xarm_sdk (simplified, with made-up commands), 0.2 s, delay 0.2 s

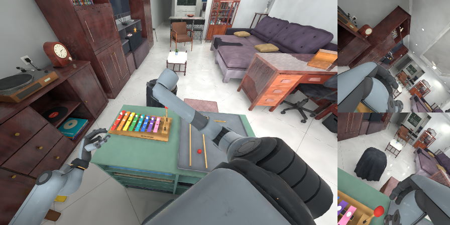R 566 -319 246, 2 3 -100, 70 -71 -1, 34, tips 17 22 124, 26 72 125, 6 72 125, -13 40 66. L 548 61 206, 17 -99 0, -98 -17 -8, 26, tips 17 -26 124, 25 -68 124, 6 -68 125, -13 -40 66. Base. Head -32 46. Camera 119 -42 681, 59 -37 -72, -53 -85 0
right.set_servo_cartesian([565.8, -318.7, 246.5, -179.3, -2.0, 44.4])
right.set_gripper_position(302)
right.move_thumb(16.6, 21.7, 123.7)
right.move_index(25.8, 72.4, 125.0)
right.move_middle(5.6, 72.2, 124.6)
right.move_ring(-13.1, 39.9, 66.1)
left.set_servo_cartesian([547.6, 61.3, 205.6, -90.1, -85.2, -170.0])
left.set_gripper_position(230)
left.move_thumb(17.1, -25.6, 123.7)
left.move_index(25.4, -68.0, 124.4)
left.move_middle(5.6, -68.2, 124.8)
left.move_ring(-13.1, -39.9, 66.2)
base.move(0.0, 0.0, 0.0)
head.move(-31.9, 46.0)

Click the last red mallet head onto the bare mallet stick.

right.set_servo_cartesian([489.9, -359.6, 255.9, -179.2, -1.1, 38.6])
right.move_thumb(16.5, 21.8, 123.7)
right.move_index(26.1, 72.9, 125.0)
right.move_middle(5.6, 71.4, 124.8)
right.move_ring(-13.3, 40.6, 65.7)
left.set_servo_cartesian([547.3, 61.0, 206.1, -90.4, -85.2, -169.7])
left.move_thumb(17.2, -25.5, 123.7)
left.move_index(25.7, -68.0, 124.4)
left.move_ring(-13.3, -40.1, 66.0)
head.move(-31.8, 46.0)
